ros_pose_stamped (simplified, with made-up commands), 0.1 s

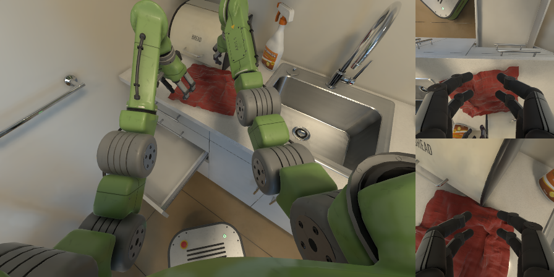R 791 -222 1024, 45 -11 -88, -19 -98 3, 44, tips 19 -30 147, 18 30 147, -18 30 147, -18 -30 147. L 604 -1 1039, 17 -17 -97, 71 71 0, 42, tips 18 29 147, 18 -29 147, -18 -29 146, -18 29 147. Camera 104 -13 1467, 53 -9 -84, -17 -98 0
right_pose: {position: {x: 0.7913, y: -0.2217, z: 1.0245}, orientation: {x: 0.966, y: -0.089, z: 0.238, w: 0.035}}
right_gripper: {position: 0.0443}
right_thumb: {thumb_x: 0.0187, thumb_y: -0.0303, thumb_z: 0.1469}
right_index: {index_x: 0.0184, index_y: 0.0300, index_z: 0.1469}
right_middle: {middle_x: -0.0184, middle_y: 0.0303, middle_z: 0.1465}
right_ring: {ring_x: -0.0184, ring_y: -0.0298, ring_z: 0.1468}
left_pose: {position: {x: 0.6045, y: -0.0013, z: 1.0391}, orientation: {x: 0.381, y: 0.916, z: -0.047, w: 0.114}}
left_gripper: {position: 0.0419}
left_thumb: {thumb_x: 0.0184, thumb_y: 0.0289, thumb_z: 0.1467}
left_index: {index_x: 0.0184, index_y: -0.0290, index_z: 0.1467}
left_middle: {middle_x: -0.0184, middle_y: -0.0288, middle_z: 0.1463}
left_ring: {ring_x: -0.0184, ring_y: 0.0287, ring_z: 0.1465}

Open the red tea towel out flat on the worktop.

right_pose: {position: {x: 0.7958, y: -0.2155, z: 1.0343}, orientation: {x: 0.948, y: -0.166, z: 0.264, w: 0.057}}
right_gripper: {position: 0.0439}
right_thumb: {thumb_x: 0.0187, thumb_y: -0.0304, thumb_z: 0.1469}
right_index: {index_x: 0.0184, index_y: 0.0301, index_z: 0.1468}
right_middle: {middle_x: -0.0184, middle_y: 0.0306, middle_z: 0.1470}
right_ring: {ring_x: -0.0184, ring_y: -0.0304, ring_z: 0.1467}
left_pose: {position: {x: 0.6047, y: -0.0013, z: 1.0388}, orientation: {x: 0.381, y: 0.916, z: -0.047, w: 0.114}}
left_gripper: {position: 0.0420}
left_thumb: {thumb_x: 0.0184, thumb_y: 0.0290, thumb_z: 0.1467}
left_index: {index_x: 0.0184, index_y: -0.0289, index_z: 0.1466}
left_middle: {middle_x: -0.0184, middle_y: -0.0293, middle_z: 0.1463}
left_ring: {ring_x: -0.0184, ring_y: 0.0288, ring_z: 0.1464}
